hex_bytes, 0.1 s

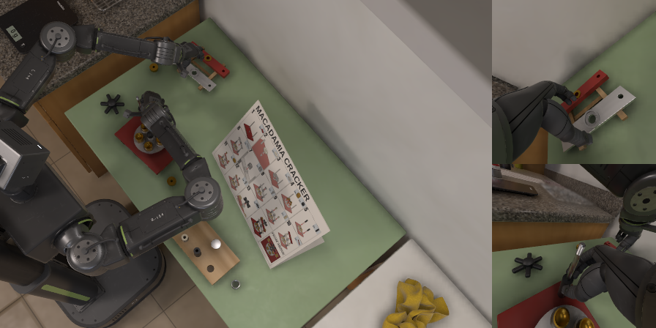R -265 1463 689, -41 91 6, 15 0 99, 18, tips 13 21 105, 21 51 106, 6 52 105, -8 36 47, -18 35 43. L -116 1486 863, 0 100 0, -67 0 -75, 64, tips 13 -1 105, 19 -77 106, 5 -78 105, -9 -34 55, -18 -33 50. Base. Camera 1550, 4 94 33, 100 -4 0

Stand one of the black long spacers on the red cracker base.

7F47CA7188037E67D38C67FF7BE8007FA8677FA80084F8008017F88157FE7F980D80680480780080080035A800800800800800800800800800800800800800800800800800800
